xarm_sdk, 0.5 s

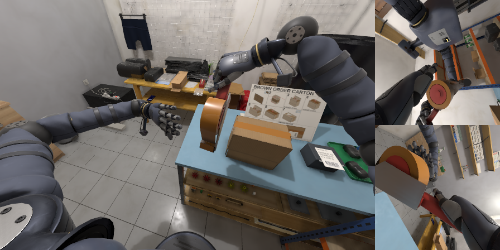R 582 36 1188, 45 25 -86, -27 95 13, 0, tips 65 96 79, 21 40 78, 5 41 75, -12 40 69, -28 41 65. L 443 131 1111, 31 -95 -8, 85 31 -43, 30, tips 55 -104 75, 27 -143 97, 4 -153 102, -17 -144 97, -40 -123 85. Base. Head 17 43. Camera 130 25 1397, 70 22 -68, 30 -96 0
right.set_servo_cartesian([581.5, 36.3, 1188.4, 171.2, 30.0, -168.3])
right.set_gripper_position(0)
right.move_thumb(64.6, 96.4, 78.7)
right.move_index(21.2, 40.3, 78.4)
right.move_middle(4.7, 41.3, 74.7)
right.move_ring(-11.8, 39.6, 69.3)
right.move_little(-28.1, 41.4, 65.4)
left.set_servo_cartesian([442.9, 131.1, 1110.6, -100.2, 64.1, -171.2])
left.set_gripper_position(263)
left.move_thumb(55.4, -103.6, 74.6)
left.move_index(27.1, -143.0, 97.3)
left.move_middle(4.4, -153.5, 102.2)
left.move_ring(-17.4, -144.5, 97.0)
left.move_little(-40.0, -122.9, 85.2)
base.move(0.0, 0.0, 0.0)
head.move(17.2, 42.9)

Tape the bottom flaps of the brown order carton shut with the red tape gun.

right.set_servo_cartesian([571.6, 140.4, 1180.4, 168.8, 27.7, -153.0])
right.move_thumb(64.3, 95.4, 79.8)
right.move_index(21.5, 41.1, 73.0)
right.move_middle(4.7, 42.4, 68.9)
right.move_ring(-12.3, 40.9, 65.2)
right.move_little(-28.2, 41.9, 63.2)
left.set_servo_cartesian([422.1, 176.2, 1137.9, -87.2, 78.8, -172.2])
left.set_gripper_position(262)
left.move_thumb(55.6, -103.5, 74.6)
left.move_index(27.0, -142.8, 97.5)
left.move_middle(4.2, -153.4, 102.0)
left.move_ring(-17.3, -144.4, 97.5)
left.move_little(-40.0, -122.8, 85.3)
head.move(17.1, 42.9)
